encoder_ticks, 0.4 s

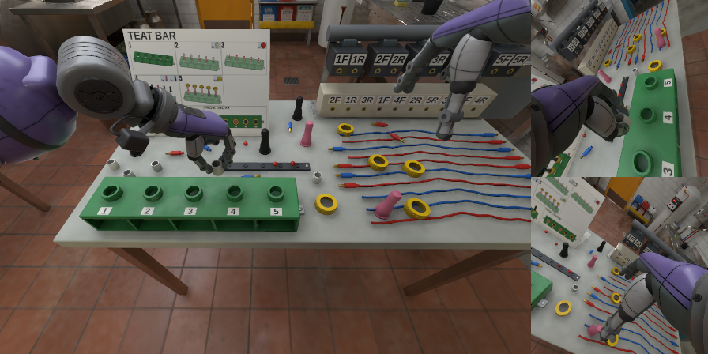R joints 121 66 -58 129 -102 97 -122, 453 -227 1083, 0 0 -100, 100 0 0, 96, tips 15 -12 123, 23 106 124, 6 106 125, -10 40 66. L joints 113 57 -80 122 81 -59 11, 471 100 940, 1 0 -100, -58 82 0, 16, tips 15 -31 124, 24 -61 125, 6 -62 125, -10 -43 55. Torso joints 370. Base. Head 0 50. Camera 181 0 1244, 64 0 -77, 0 -100 0
3422,2803,1393,3514,885,3153,656,96,15,-12,123,23,106,124,6,106,125,-10,40,66,3330,2696,1139,3431,2967,1382,2171,16,15,-31,124,24,-61,125,6,-62,125,-10,-43,55,370,0,0,2048,2048,2616

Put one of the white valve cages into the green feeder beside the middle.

3422,2804,1394,3515,885,3152,656,96,15,-12,123,23,106,124,5,106,125,-10,40,66,3310,2656,1128,3463,2944,1390,2179,1,16,-43,120,23,-55,123,6,-55,123,-10,-43,56,370,0,0,2048,2048,2616
